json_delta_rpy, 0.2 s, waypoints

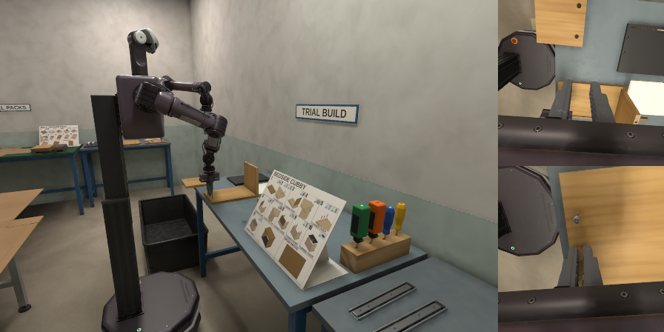R 375 41 41, 0 0 -100, 100 0 0, 6. L 444 293 363, -1 0 -100, 100 0 -1, 22. Base. Camera -2 -1345 556, 40 88 -24, 91 -41 0

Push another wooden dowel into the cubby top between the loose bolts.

{"right": {"position": {"x": -0.5, "y": -0.2, "z": -2.7}, "rotation": {"roll": -0.1, "pitch": 0.1, "yaw": 0.0}, "grip": 0.00}, "left": {"position": {"x": 0.2, "y": -0.4, "z": -0.1}, "rotation": {"roll": 0.1, "pitch": 0.0, "yaw": 0.0}}, "base": {"forward": 0.0, "left": 0.1, "turn_left": 0.0}}
